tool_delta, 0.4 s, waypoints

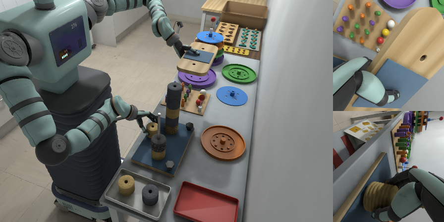R -32 731 694, 53 77 -36, 56 0 83, 48, tips 13 9 105, 18 70 106, 4 70 105. L 157 492 913, 88 0 -47, 0 -100 0, 15, tips 12 -25 104, 18 -53 105, 4 -53 105. Base. Camera 787, 3 67 74, 100 -4 0

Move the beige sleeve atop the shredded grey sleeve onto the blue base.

R503500504500500500485t501518498i500489499m500495499 L500501500500500500485t503486496i499510497m500506497 B500500500
